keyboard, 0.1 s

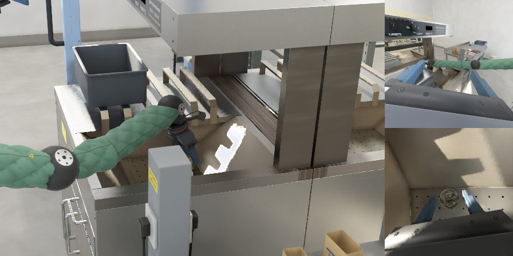R 25 1008 1907, 33 92 19, 50 0 -87, 64. L -567 550 2029, 80 7 -59, -60 17 -79, 110. Camera 1149, 1 43 90, 100 -3 0

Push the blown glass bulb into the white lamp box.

R> x3
